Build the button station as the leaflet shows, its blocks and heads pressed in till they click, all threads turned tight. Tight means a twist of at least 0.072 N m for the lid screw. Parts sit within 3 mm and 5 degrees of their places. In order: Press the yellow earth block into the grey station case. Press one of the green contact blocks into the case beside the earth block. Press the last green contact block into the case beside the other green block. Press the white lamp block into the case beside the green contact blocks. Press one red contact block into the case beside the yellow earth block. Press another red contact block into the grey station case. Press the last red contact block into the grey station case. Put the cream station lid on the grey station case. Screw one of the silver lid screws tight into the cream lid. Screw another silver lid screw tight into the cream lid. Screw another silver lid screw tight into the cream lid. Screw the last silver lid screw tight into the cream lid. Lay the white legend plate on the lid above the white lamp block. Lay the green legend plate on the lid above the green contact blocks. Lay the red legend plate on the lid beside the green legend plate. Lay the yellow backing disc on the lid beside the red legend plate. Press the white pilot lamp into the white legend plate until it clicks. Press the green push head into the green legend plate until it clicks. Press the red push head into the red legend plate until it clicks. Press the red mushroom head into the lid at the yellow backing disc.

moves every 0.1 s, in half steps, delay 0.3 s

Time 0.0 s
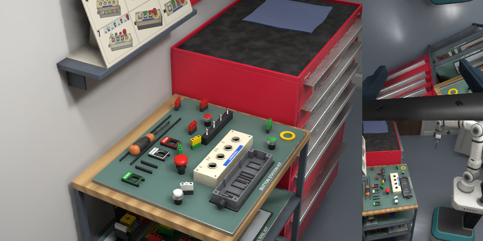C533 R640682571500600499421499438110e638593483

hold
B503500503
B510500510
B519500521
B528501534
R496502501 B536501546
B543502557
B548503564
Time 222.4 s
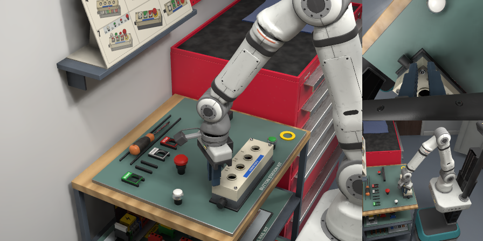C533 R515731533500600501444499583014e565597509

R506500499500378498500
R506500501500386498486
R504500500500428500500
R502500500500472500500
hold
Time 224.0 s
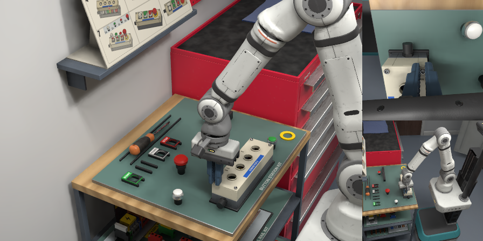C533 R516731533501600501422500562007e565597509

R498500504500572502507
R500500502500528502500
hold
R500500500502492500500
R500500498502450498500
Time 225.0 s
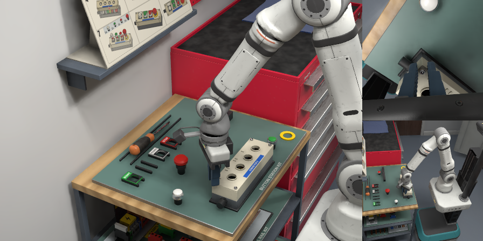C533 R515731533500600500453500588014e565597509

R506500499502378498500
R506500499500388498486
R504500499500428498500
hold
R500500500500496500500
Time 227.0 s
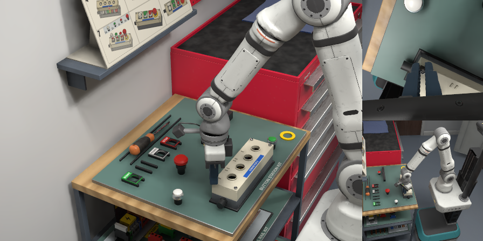C533 R515731534500600500498500600007e565597509

hold
hold
R500492500
R500478502
R490474513502494502540
R476484533502482502540
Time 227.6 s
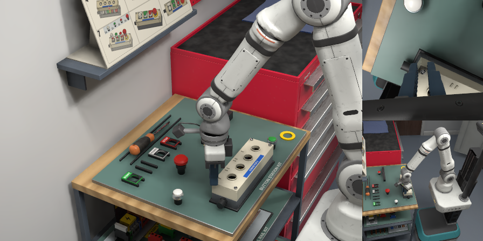C533 R515730534500600500498500600014e565597509

R457496555504468502540
R443502572505458505537
R438504581505452507500
R435504585507450507500
R435504587507450505500
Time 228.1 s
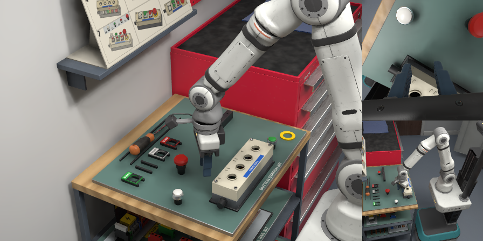C533 R507727545497600502477497597043e562599513

R435504585509450505500
R433504584509450505500
R433504584509450505500
R438508581510454503500
R445518574506458499500
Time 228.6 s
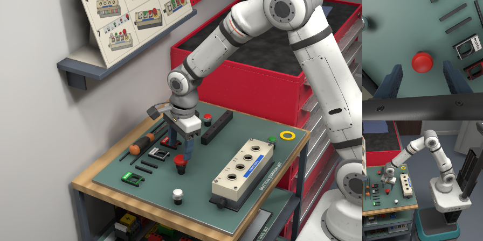C533 R489728567490599506436490576062e551607525

R457526555503468494500
R476532531499482492500
R493524511497492494500
R500510502499498496500
hold
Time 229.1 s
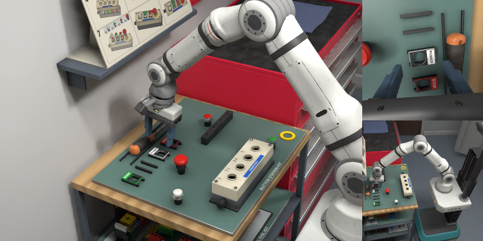C533 R476734584491599505415490551062e541619536

hold
hold
R500522500497500496500
R502542500493500491500
R502550502493500489500
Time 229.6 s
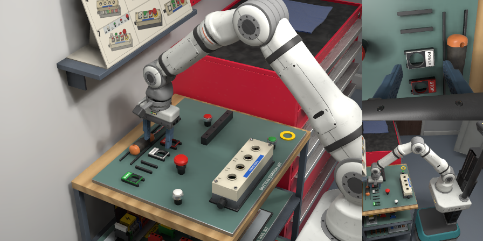C533 R476735584493600504414492550062e540620537

R502540502497500494500
R502524498499500496500
hold
R500500500
R500498500500500502486
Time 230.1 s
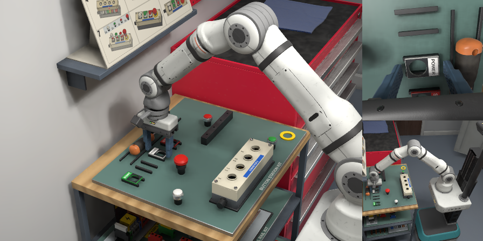C533 R476746584500600500414500550062e534628541

hold
R500500500500500500500
hold
R500496500
R500478500503500504497
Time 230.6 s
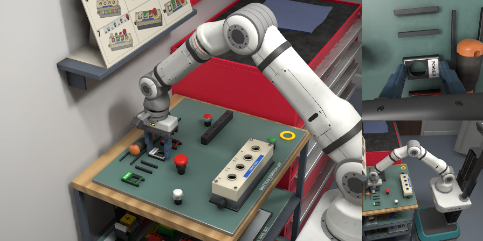C533 R476746584500600500414500550050e534628541

R504456497505500509500
R520436482508500515500
R538430466512500520500
R559446445
R573470430500500500500
R580488425495500493500
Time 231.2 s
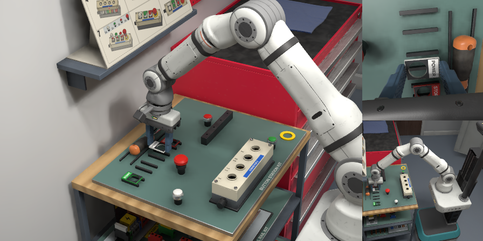C533 R479736582491600505414490550050e544616534

R582492423495500493500
R584492422495500491500
R582494423495500491500
R582494423495500491500
R582492423495500491500
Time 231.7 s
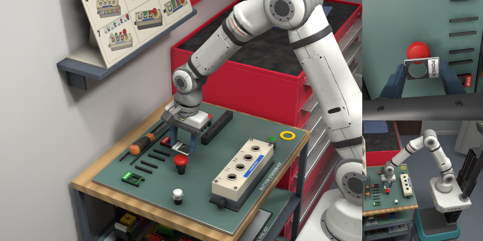C533 R499729563491599505414490550050e558603521

R578492427495500491500
R568496436495500491500
R548502456
R525508477
R509506491
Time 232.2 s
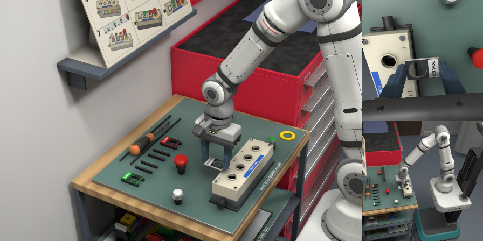C533 R520727544498600501414498550050e572595510

R502502498498502498500
hold
hold
R498508500500498502500
R498514500
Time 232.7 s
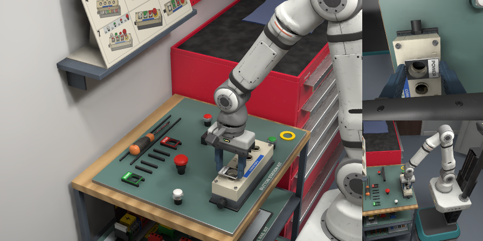C533 R526728539500600500414500551050e573595509

R498514502
R500510502
R500508500
R500506500
hold
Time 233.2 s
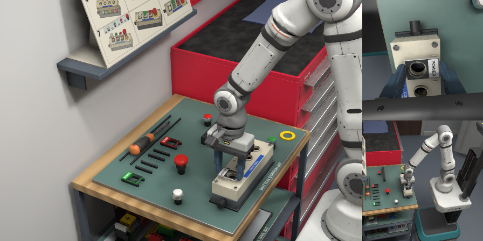C533 R525730539500600500414500550050e571596510

hold
R500502500500500502506
hold
hold
hold
R500494498
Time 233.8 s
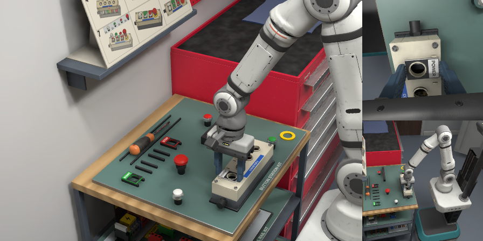C533 R525731539499600500414500550055e570596510

R498476500
R481468506502500500506
R454478512
R425496517502500502500
R407510523
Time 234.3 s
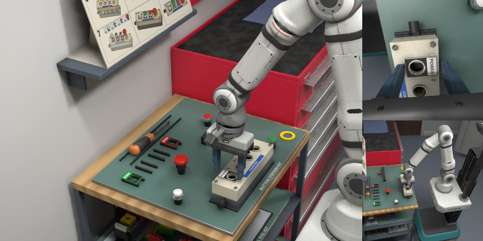C533 R524727540499600500414499550056e573595509

R400514526501500504500
R398516526501500504500
R398516526501500504500
R398516526501500504500
R400516526503500504500
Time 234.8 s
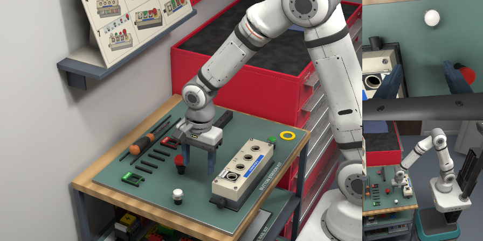C533 R500729545497600501414497550062e557601515

R400514526
R402514526501500504500
R404514526501500504500
R419512520501500504500
R444508513
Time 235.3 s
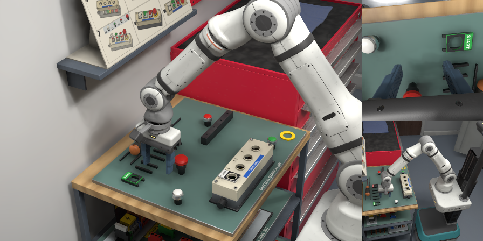C533 R473733552495600503414494550062e539613521

R471504508502500502500
R490500503
R498500500
hold
hold
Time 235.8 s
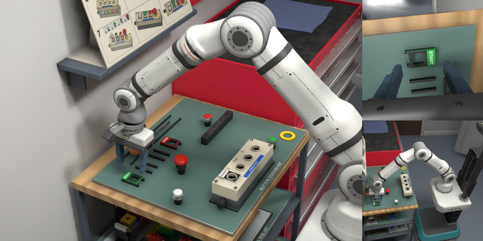C533 R460736556493600504414492550062e531620523

R500520502497500496500
R500542502495500491500
R500550504495500489500
R500542502495498493500
R502524500
R500508500500500498500
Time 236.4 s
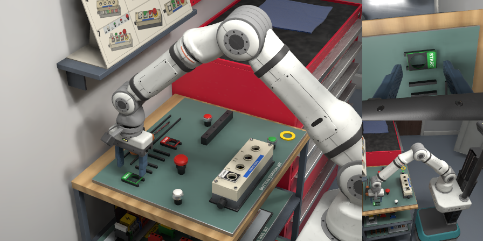C533 R460741556497600502414497550062e527625525

hold
R500498498500500500486
hold
hold
hold
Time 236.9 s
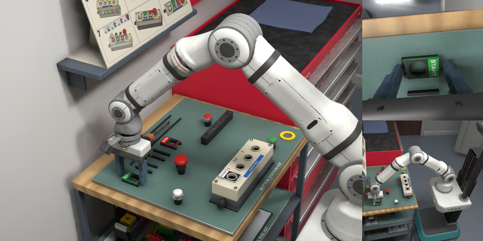C533 R459746556500600500413500550062e525628526

hold
hold
R500496500500500500497
R500484500501500504500
R504468500503500506500
R529460497505500509500
